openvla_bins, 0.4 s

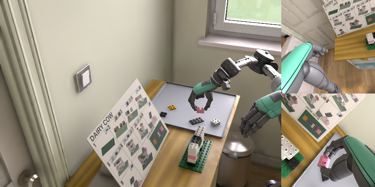R 261 61 1289, 4 83 55, -98 -7 19, 27, tips 15 25 124, 24 67 125, 7 67 125, -10 42 56, -22 42 51. L 355 99 854, 5 84 54, 100 -5 -1, 96, tips 15 12 123, 21 -106 124, 4 -106 125, -13 -107 122, -28 -104 102. Base. Camera 909, -5 -84 -54

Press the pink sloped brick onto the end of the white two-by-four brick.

123 157 88 130 159 148 33 128 128 128 128 128 128 128 128 128 128 128 128 128 128 128 128 128 128 128 128 128 255 128 128 128 128 128 128 128 128 128 128 128 128 128 128 128 128 128 128
